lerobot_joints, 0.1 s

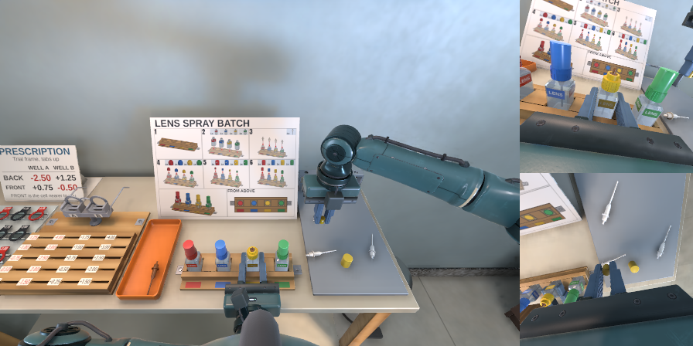R joints 71 36 -77 95 76 -93 57, 473 -151 916, -2 0 -100, 1 -100 0, 13. L joints 28 18 -95 100 -59 -91 -81, 402 17 850, 100 2 -8, 2 -100 0, 31. Torso joints 424. Base. Head 0 40. Camera 114 0 1361, 76 0 -64, 0 -100 0
{"right_j1.pos": 70.7, "right_j2.pos": 35.7, "right_j3.pos": -77.3, "right_j4.pos": 95.2, "right_j5.pos": 75.6, "right_j6.pos": -93.1, "right_j7.pos": 56.7, "right_grip.pos": 12, "left_j1.pos": 27.9, "left_j2.pos": 18.2, "left_j3.pos": -94.8, "left_j4.pos": 100.3, "left_j5.pos": -58.5, "left_j6.pos": -90.9, "left_j7.pos": -80.7, "left_grip.pos": 28, "t1.pos": 423.8, "forward.pos": 0.0, "left.pos": 0.0, "turn_left.pos": 0.0, "pan.pos": 0.1, "tilt.pos": 40.1}

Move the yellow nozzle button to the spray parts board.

{"right_j1.pos": 67.2, "right_j2.pos": 35.4, "right_j3.pos": -81.0, "right_j4.pos": 91.9, "right_j5.pos": 72.2, "right_j6.pos": -86.7, "right_j7.pos": 54.9, "right_grip.pos": 6, "left_j1.pos": 27.9, "left_j2.pos": 18.2, "left_j3.pos": -94.8, "left_j4.pos": 100.3, "left_j5.pos": -58.6, "left_j6.pos": -90.9, "left_j7.pos": -80.7, "left_grip.pos": 19, "t1.pos": 423.8, "forward.pos": -0.2, "left.pos": -0.2, "turn_left.pos": 0.0, "pan.pos": 0.0, "tilt.pos": 40.1}
